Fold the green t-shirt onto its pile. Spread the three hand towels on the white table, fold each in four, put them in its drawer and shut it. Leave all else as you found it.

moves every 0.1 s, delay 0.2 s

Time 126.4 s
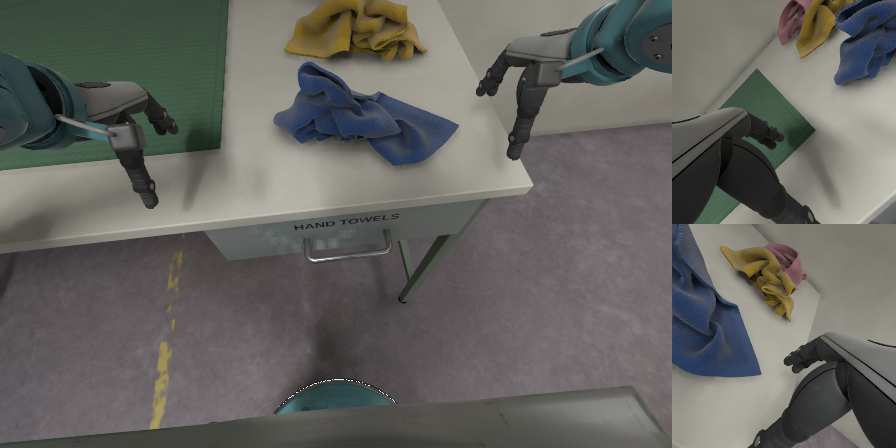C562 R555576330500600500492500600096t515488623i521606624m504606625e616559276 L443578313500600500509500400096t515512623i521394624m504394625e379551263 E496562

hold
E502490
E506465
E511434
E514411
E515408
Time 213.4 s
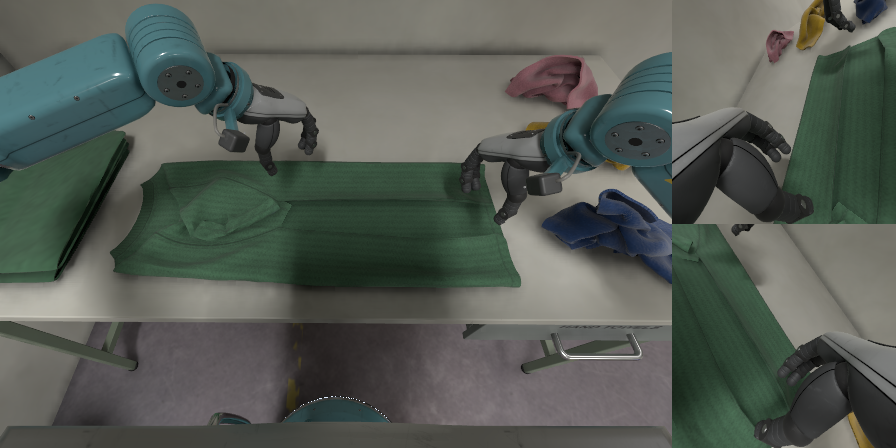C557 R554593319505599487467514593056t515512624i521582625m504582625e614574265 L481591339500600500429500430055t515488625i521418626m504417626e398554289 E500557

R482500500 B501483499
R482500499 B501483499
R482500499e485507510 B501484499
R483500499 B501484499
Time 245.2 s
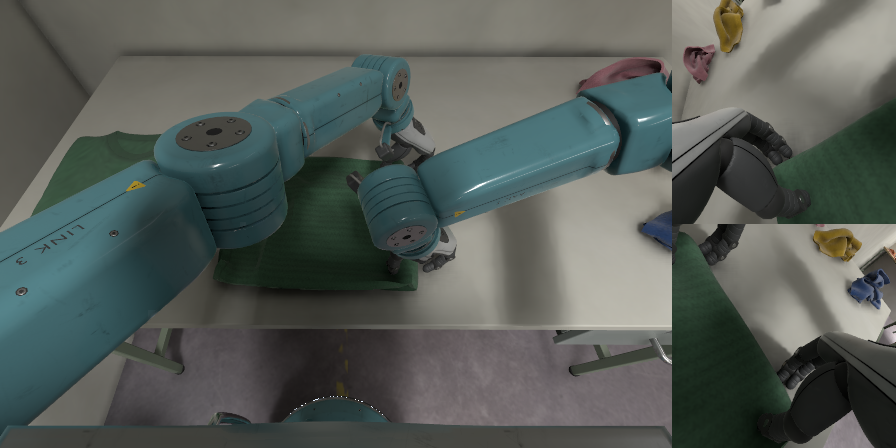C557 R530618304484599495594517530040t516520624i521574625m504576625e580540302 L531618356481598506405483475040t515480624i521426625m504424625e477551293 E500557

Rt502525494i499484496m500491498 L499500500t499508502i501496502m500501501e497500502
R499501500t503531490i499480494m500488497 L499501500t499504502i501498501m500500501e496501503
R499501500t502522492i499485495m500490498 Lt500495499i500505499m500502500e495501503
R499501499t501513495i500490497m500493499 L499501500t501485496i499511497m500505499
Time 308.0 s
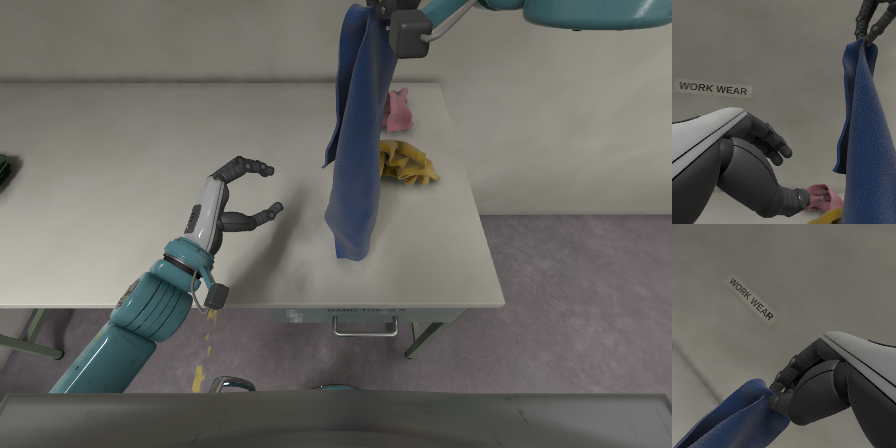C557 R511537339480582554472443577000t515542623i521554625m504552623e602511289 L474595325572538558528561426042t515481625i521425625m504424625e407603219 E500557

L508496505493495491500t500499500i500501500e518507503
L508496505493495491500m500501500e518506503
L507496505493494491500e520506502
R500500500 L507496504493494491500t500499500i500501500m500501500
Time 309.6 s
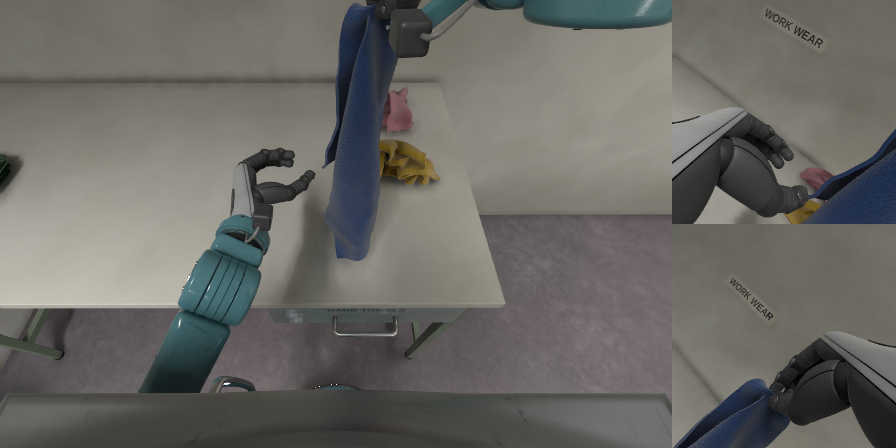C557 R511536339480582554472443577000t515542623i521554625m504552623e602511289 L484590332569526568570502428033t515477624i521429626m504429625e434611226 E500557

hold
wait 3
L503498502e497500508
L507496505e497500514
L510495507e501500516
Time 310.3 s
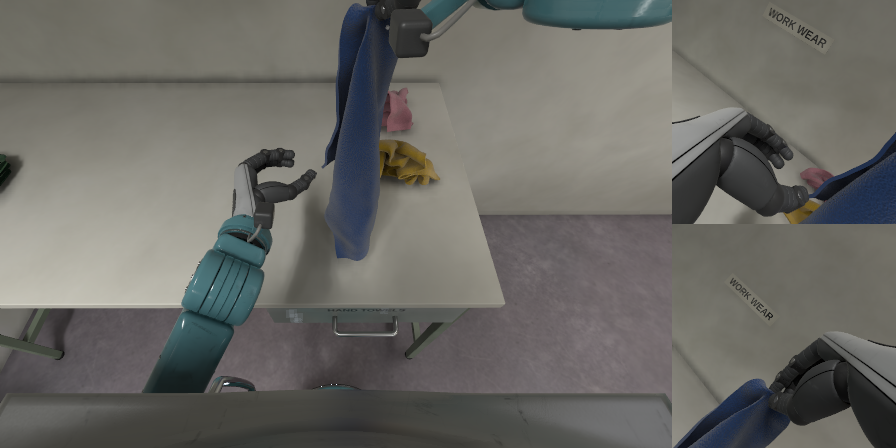C557 R511537339480582554472443577000t515542623i521554625m504552623e602511290 L485590332568526569571500430034t515477624i521428625m504429625e436611226 E500557

L511496507e503500516
L512497507e500500518
L512500509e497499521
L512502511e496498522
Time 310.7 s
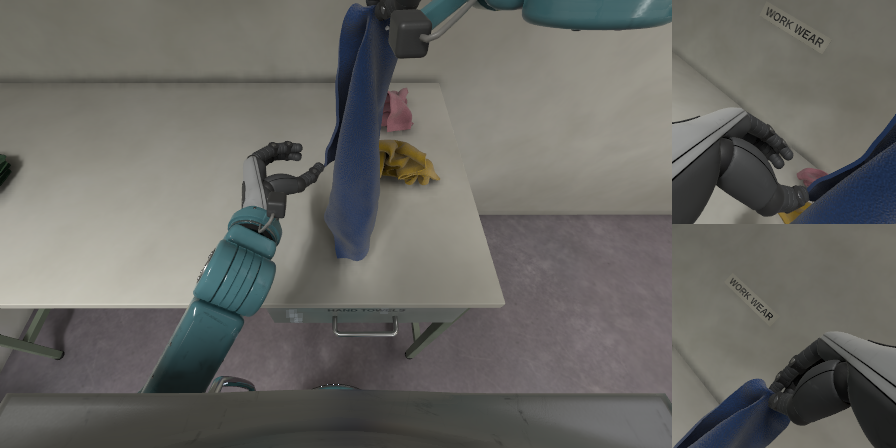C557 R511537339480582554472443577000t515542623i521554625m504552623e602511290 L488588335568526569571500430034t515477624i521428625m504429625e436611232 E500557

L512503512e497497523
L512503512e497496523
L511504512e497496522
L509504510e497496518
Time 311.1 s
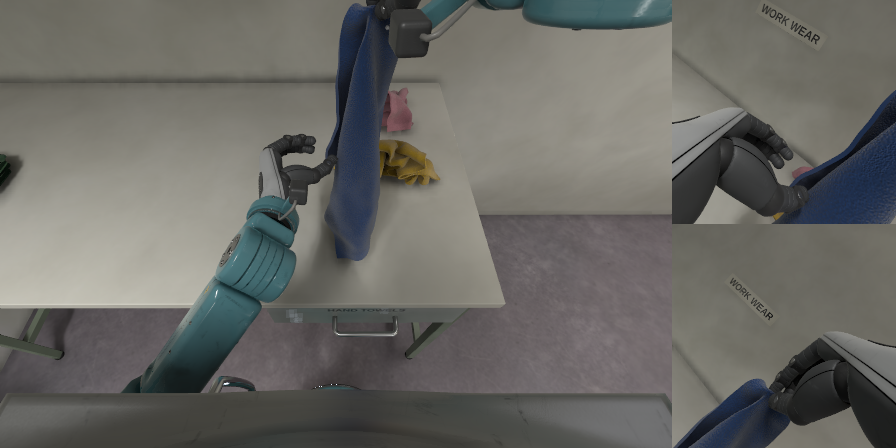C557 R511537339480582554472443577000t515542623i521554625m504552623e602511289 L493588338568526569571500430034t515477624i521428625m504429625e434611241 E500557

L507503507e498497513
L504501504
hold
hold
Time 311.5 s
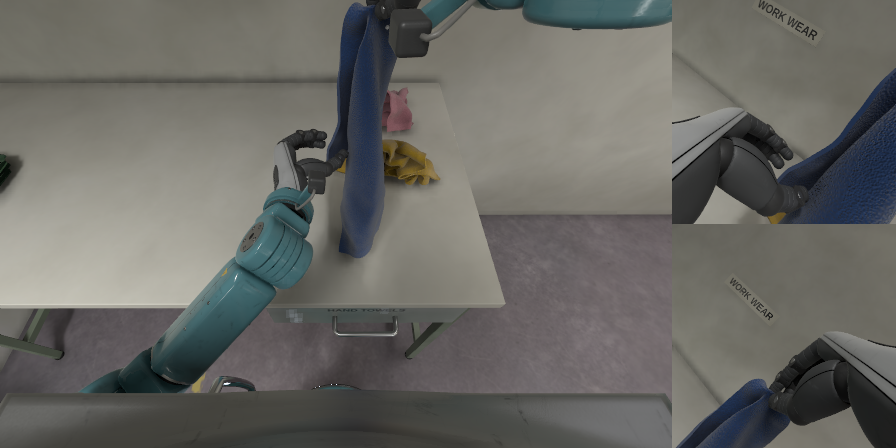C557 R511536339480582554472443577000t515542623i521554625m504552623e602511289 L497590343568526569571500430034t515477624i521428625m504429625e433609249 E500557

hold
hold
hold
hold
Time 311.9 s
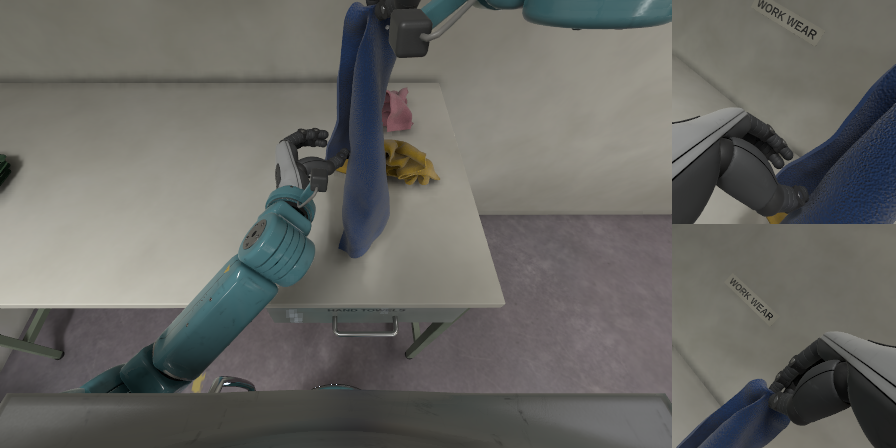C557 R511536339480582554472443577000t515542623i521554625m504552623e602511289 L498590344568526569571500430034t515477624i521428625m504429625e434609249 E500557

hold
hold
hold
hold
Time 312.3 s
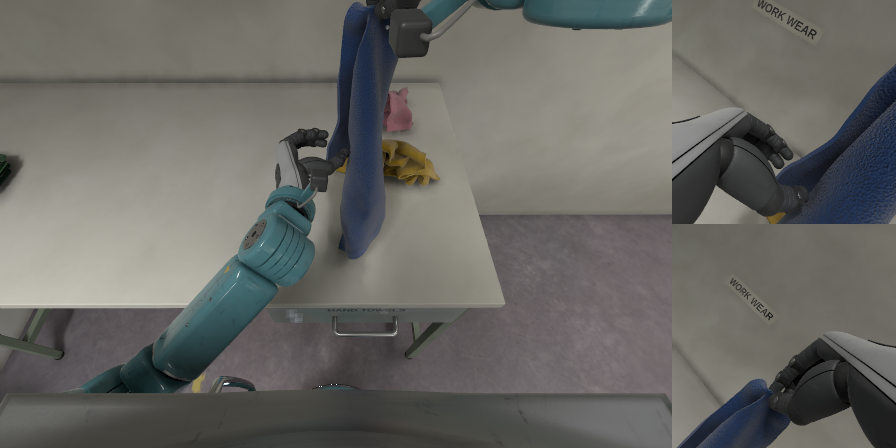C557 R511536339480582554472443577000t515542623i521554625m504552623e602511289 L498590344568526569571500430034t515477624i521428625m504429625e434609249 E500557

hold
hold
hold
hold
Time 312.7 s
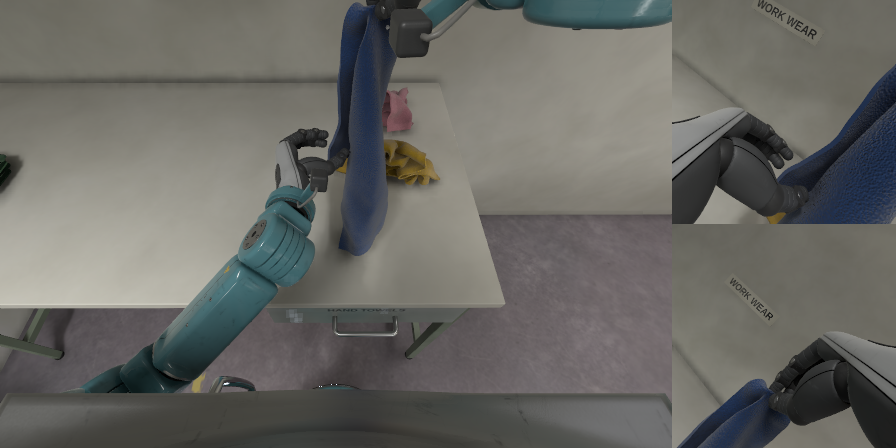C557 R511536339480582554472443577000t515542623i521554625m504552623e602511289 L498590344568526569571500430034t515477624i521428625m504429625e434609249 E500557

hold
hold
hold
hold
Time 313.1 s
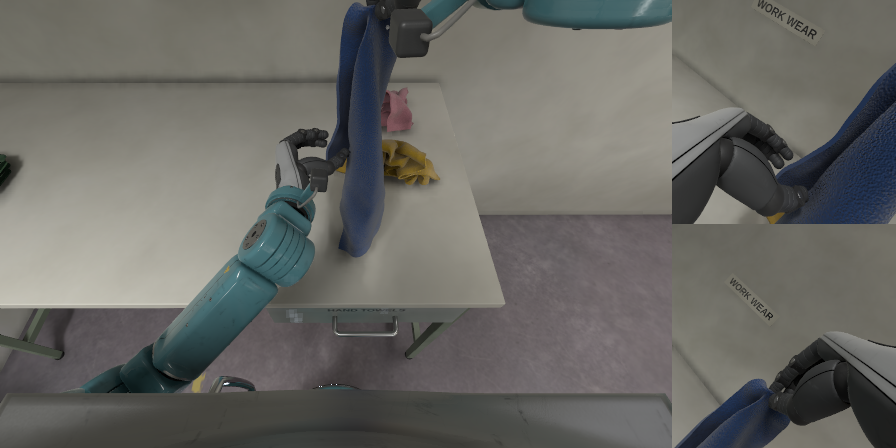C557 R511536339480582554472443577000t515542623i521554625m504552623e602511289 L498590344568526569571500430034t515477624i521428625m504429625e434609249 E500557

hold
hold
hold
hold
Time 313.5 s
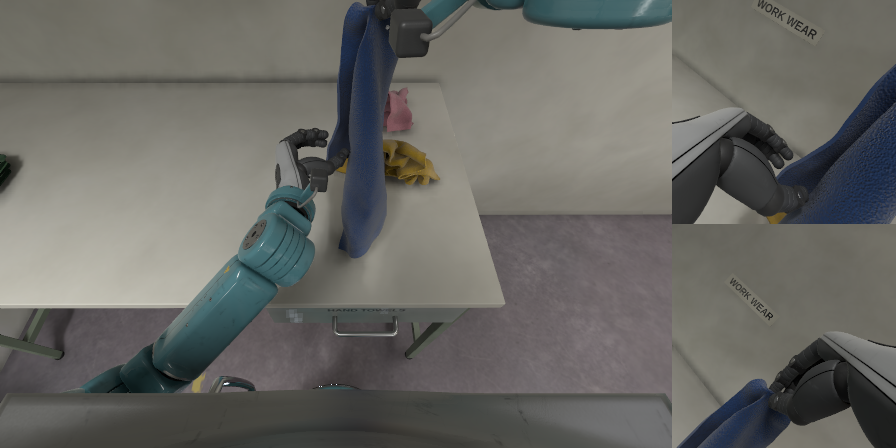C557 R511536339480582554472443577000t515542623i521554625m504552623e602511289 L498590344568526569571500430034t515477624i521428625m504429625e434609249 E500557

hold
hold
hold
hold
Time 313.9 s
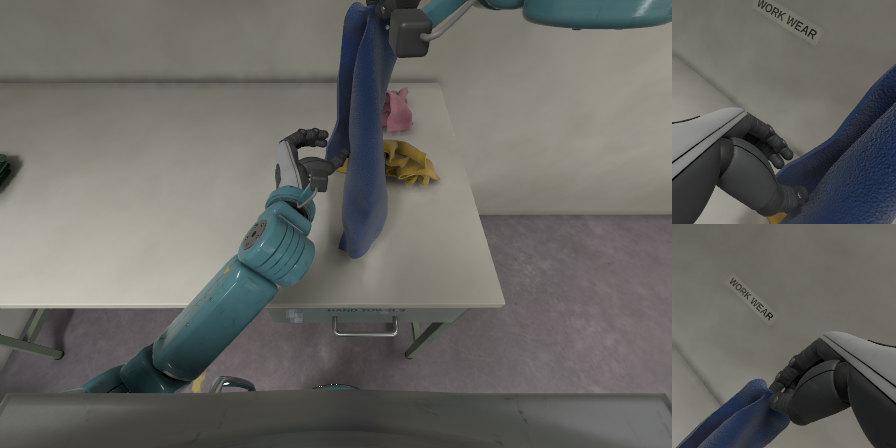C557 R511536339480582554472443577000t515542623i521554625m504552623e602511289 L498590344568526569571500430034t515477624i521428625m504429625e434609249 E500557

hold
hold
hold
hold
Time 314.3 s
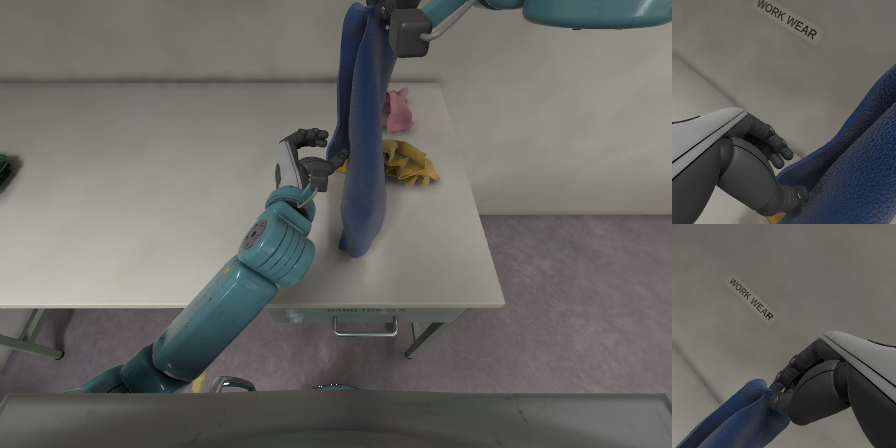C557 R511536339480582554472443577000t515542623i521554625m504552623e602511289 L498590344568526569571500430034t515477624i521428625m504429625e434609249 E500557

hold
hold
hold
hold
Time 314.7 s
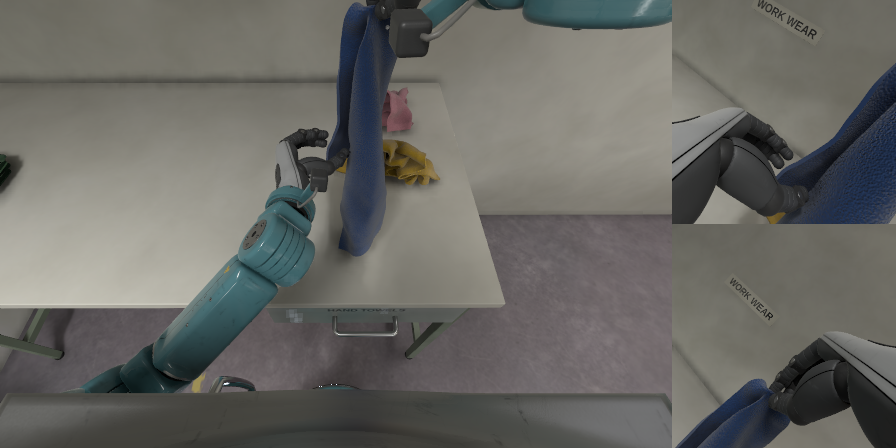C557 R511536339480582554472443577000t515542623i521554625m504552623e602511289 L498590344568526569571500430034t515477624i521428625m504429625e434609249 E500557

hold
L502501500i500501500
L504501501t500495499i500504499m500502499e497498506
L505501501t500498500i500503500m500502500e495497510
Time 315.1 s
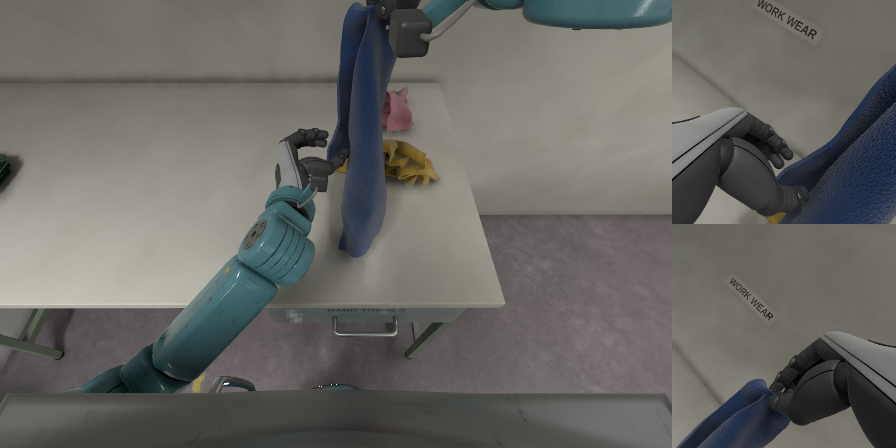C557 R511536339480582554472443577000t515542623i521554625m504552623e602511289 L498590344568526569571500430034t515477624i521428625m504429625e434609249 E500557

L504501501t500494499i500504499e496497509
Lt501485496i500509498m500505499
Lt499500500i500501500m499500500
Lt500494499i500504499m500503499
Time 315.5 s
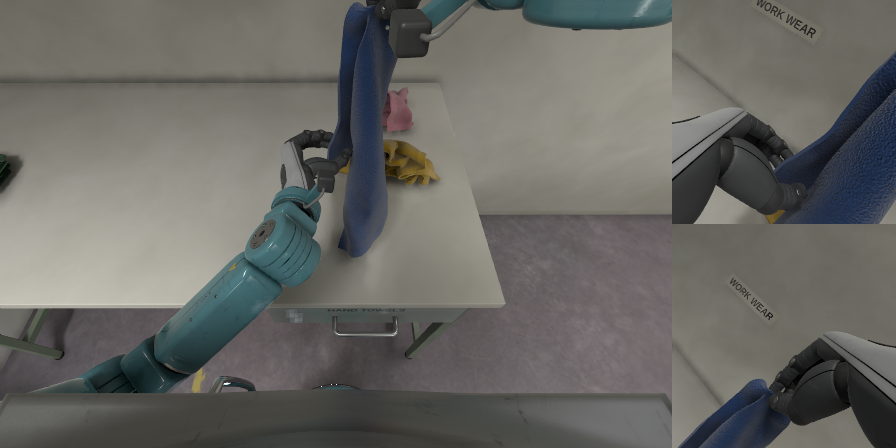C557 R511537339480582554472443577000t515542623i521553625m504552623e602511289 L499591344568526569571500430028t515474624i521432625m504431625e432608252 E500557

Lt499506502i500497501m500500501
Lt500500501i500500501m500501500
Lt501492498i500506499m500503499
Lt500500501i500499500m500501500
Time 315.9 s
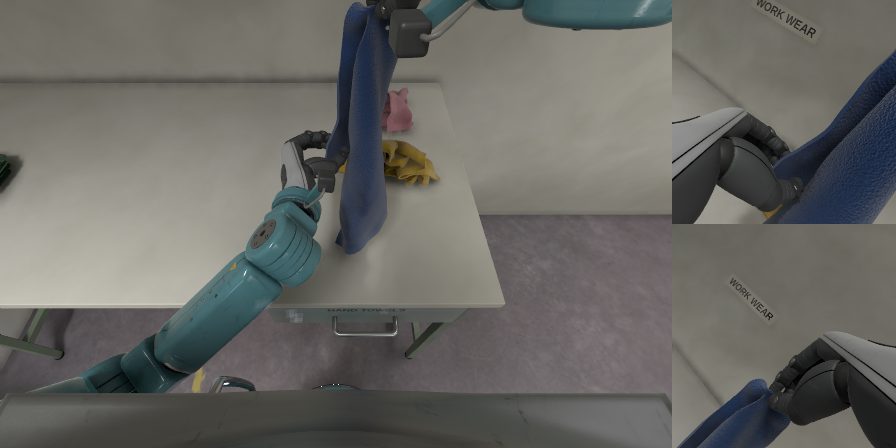C557 R511537339480582554472443577000t515542623i521553625m504552623e602511289 L500591344568526569571500430020t515469623i521436624m504433625e432608253 E500557

Lt500495499i500503499m500502500
Lt499505501i500498501m500500501
Lt500501500
Lt501494498i500503499m500502499
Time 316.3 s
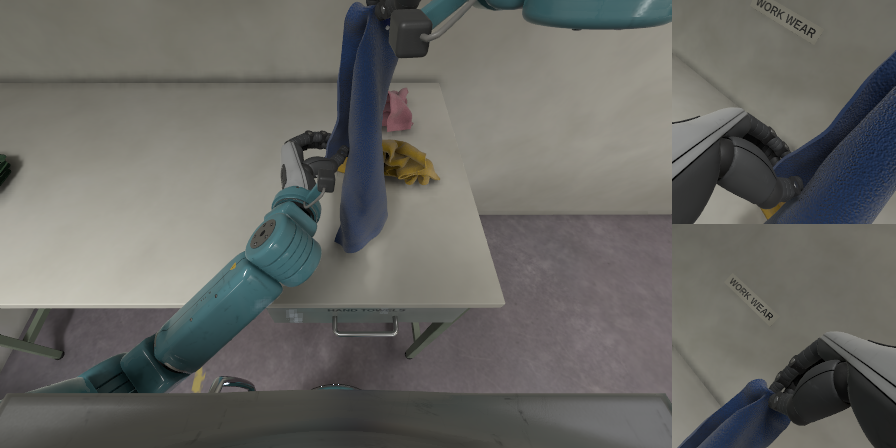C557 R511537339480582554472443577000t515542623i521553625m504552623e602511289 L499591344568526569571500430014t515466623i521438624m504435625e432608253 E500557

Lt500500501i500502500m500504500
Lt500496499i500503499m500502499
Lt501488496i500508498m500504499
Lt500502501i500498501m500499501
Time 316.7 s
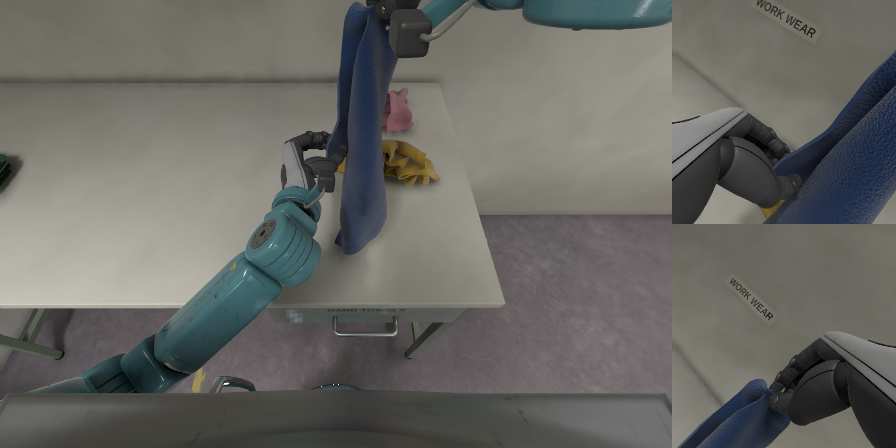C557 R511537339480582554472443577000t515542623i521553625m504552623e602511289 L499591344568526569571500430011t516465623i521439624m504438625e432608253 E500557

Lt500496499i500502500m500502500
Lt501492497i500505498m500504499
Lt502483493i499512495m500507497
Li499510496
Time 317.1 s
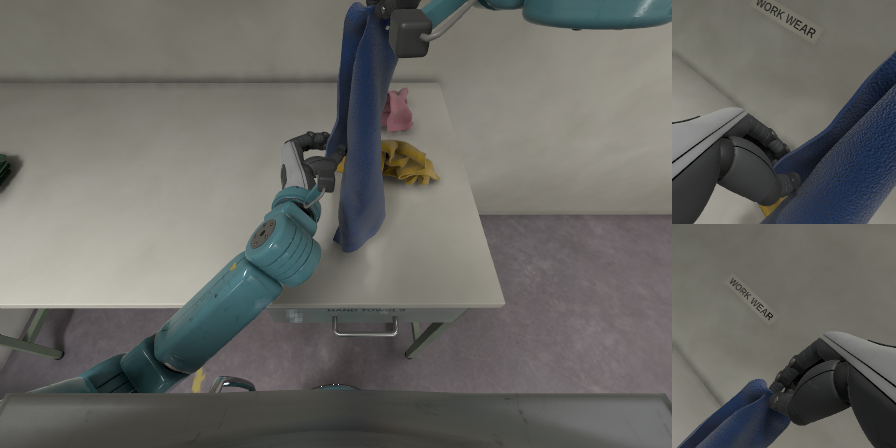C557 R511537339480582554472443577000t515542623i521553625m504552623e602511289 L499591344568526569571500430005t516460622i521442624m504439624e432608253 E500557

Lt502480491i499514495m501506498
Lt503479490i500515494
Lt503478489i500516493m500506498
Lt503477489i499517493
Lm500507498
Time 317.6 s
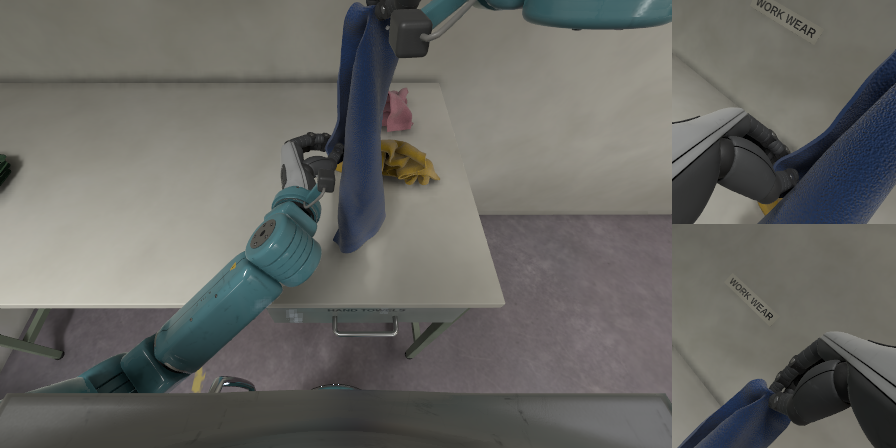C557 R511537339480582554472443577000t515542623i521553625m504552623e602511289 L499591344568526569571500430000t516457622i521443624m505444623e432608253 E500557

hold
Lt504477488i500518492m501507497
Lt504476488
Li502518492
